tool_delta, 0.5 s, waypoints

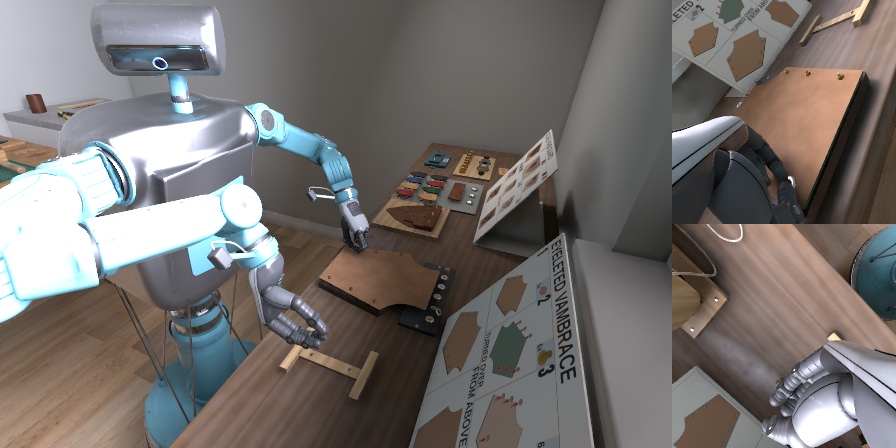R -23 408 391, 85 34 -40, -31 94 14, 12, tips 15 34 124, 21 60 125, 4 61 125. L 56 548 830, 0 100 0, -58 0 81, 0, tips 17 -37 105, 19 -56 106, 6 -43 70. Base. Camera 569, 1 49 87, 100 -1 0

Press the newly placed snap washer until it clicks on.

R500500500500500500501t500500499i500500500m500500500 L500500496500500500507t500507502i499491502m500500501 B500500500
